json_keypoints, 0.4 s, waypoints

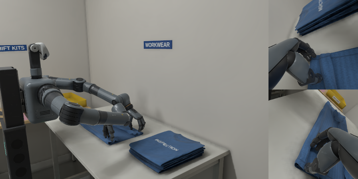R 376 -291 835, -1 -1 -100, 1 100 -1, 47, tips 17 15 123, 26 78 124, 6 79 125, -15 79 121. L 584 -280 837, -1 -1 -100, -43 90 -1, 47, tips 17 -15 123, 26 -79 124, 6 -79 124, -15 -78 121. Base. Camera -221 -1450 1405, 55 81 -20, 82 -57 -3
{"right": {"points": [377.1, -289.9, 954.9, 375.8, -324.1, 835.1, 376.6, -257.1, 834.7], "thumb": [16.8, 15.0, 123.5], "index": [26.4, 78.3, 124.4], "middle": [5.6, 78.6, 124.8], "ring": [-15.5, 78.9, 121.0]}, "left": {"points": [586.0, -278.7, 957.5, 569.9, -250.0, 837.3, 598.9, -310.7, 837.7], "thumb": [16.9, -14.9, 123.1], "index": [26.4, -78.6, 124.4], "middle": [5.6, -78.5, 124.3], "ring": [-15.4, -78.1, 121.3]}, "base": [0.0, 0.0, 0.000]}

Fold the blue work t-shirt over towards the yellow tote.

{"right": {"points": [377.8, -287.8, 939.2, 376.6, -322.2, 819.4, 377.5, -254.9, 819.0], "thumb": [16.8, 15.1, 123.5], "index": [26.5, 78.3, 124.4], "middle": [5.6, 79.4, 124.8], "ring": [-15.8, 79.0, 121.0]}, "left": {"points": [584.1, -275.9, 941.2, 568.0, -247.2, 821.1, 597.0, -307.7, 821.5], "thumb": [16.8, -15.0, 123.1], "index": [26.7, -78.4, 124.4], "middle": [5.6, -79.0, 124.1]}}
